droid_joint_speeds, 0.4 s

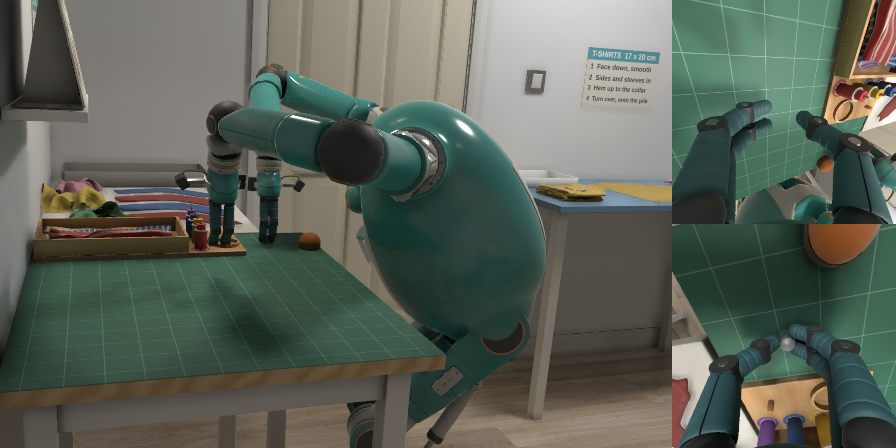R joints 134 53 -97 129 98 -69 -1, 360 -53 20, 0 0 -100, -20 98 0, 9, tips 0 -12 145, 12 14 147, -12 14 146. L joints 69 100 -29 128 -69 69 -20, 427 237 91, 14 -38 -92, 30 -86 40, 26, tips 0 22 145, 12 -21 146, -12 -21 146. Torso joints 350. Base. Camera 207 1540 412, 0 -98 -22, -100 -1 6

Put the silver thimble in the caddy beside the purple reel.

[0.02, 0.01, 0.02, 0.00, 0.04, -0.02, -0.01, 1.00, 0.000, -0.002, 0.001, 0.000, -0.003, -0.001, 0.000, 0.000, 0.000, 0.00, 0.00, 0.00, 0.00, 0.00, 0.00, 0.00, 0.79, 0.000, 0.000, 0.000, 0.000, 0.000, 0.000, 0.000, 0.000, 0.000, 0.000, 0.000, 0.000, 0.000]
